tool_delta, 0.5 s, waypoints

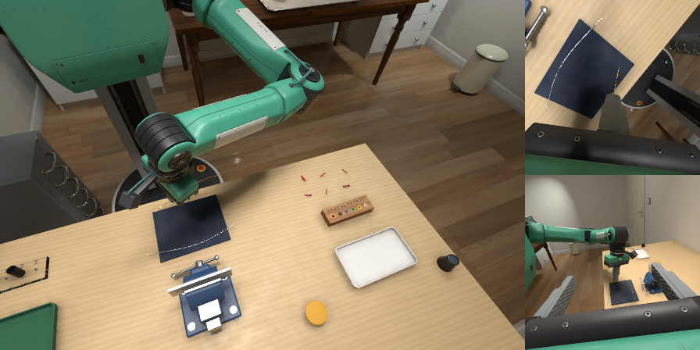R -489 271 216, 95 12 28, 29 -5 -96, 110. L -177 520 318, -19 97 12, -73 -22 65, 0. Camera 632, 4 80 59, 100 -5 0

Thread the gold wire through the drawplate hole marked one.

R500500500500500500500 L494459477486514461501
